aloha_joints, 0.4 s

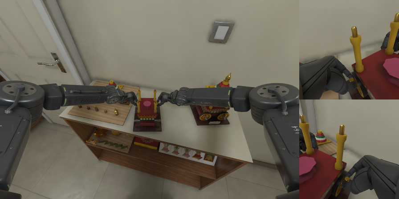R joints 87 28 -120 77 -113 13 -103, 630 -50 73, -5 51 -86, 99 12 1, 3, tips 13 29 104, 13 50 106, 5 38 55, -9 36 49, -18 34 44. L joints 89 30 -122 77 75 -15 69, 632 78 74, -6 -47 -88, -99 10 1, 2, tips 13 -28 105, 14 -48 106, 5 -38 53, -9 -36 47, -18 -35 43. Torso joints 755. Base. Head 0 45. Camera 136 0 607, 70 0 -71, 0 -100 0
[1.560, 0.517, -2.130, 1.352, 1.315, -0.260, 1.199, 0.03, 0.013, -0.028, 0.105, 0.014, -0.048, 0.106, 0.005, -0.038, 0.053, -0.009, -0.036, 0.047, -0.018, -0.035, 0.043, 1.522, 0.484, -2.094, 1.347, -1.978, 0.232, -1.794, 0.03, 0.013, 0.029, 0.104, 0.013, 0.050, 0.106, 0.005, 0.038, 0.055, -0.009, 0.036, 0.049, -0.018, 0.034, 0.044, 0.755, 0.000, 0.000, 0.000, 0.001, 0.787]

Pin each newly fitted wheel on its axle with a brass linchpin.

[1.544, 0.526, -2.098, 1.368, 1.199, -0.299, 1.315, 0.09, 0.013, -0.025, 0.105, 0.014, -0.051, 0.106, 0.005, -0.038, 0.053, -0.009, -0.036, 0.046, -0.018, -0.035, 0.043, 1.542, 0.471, -2.130, 1.326, -1.805, 0.197, -1.958, 0.10, 0.013, 0.025, 0.104, 0.013, 0.055, 0.106, 0.005, 0.038, 0.054, -0.009, 0.036, 0.048, -0.018, 0.035, 0.044, 0.755, 0.000, 0.000, 0.000, 0.001, 0.787]
